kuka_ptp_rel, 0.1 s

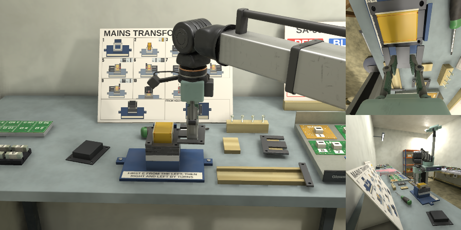R joints 46 92 143 143 0 -92 -43, 571 -533 96, 0 0 -100, -5 -100 0, 31. Torso joints 608. Base. Camera 566 285 505, 6 -91 -41, -100 -6 -2

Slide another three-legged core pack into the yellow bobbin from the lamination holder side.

GRIP(0.2)
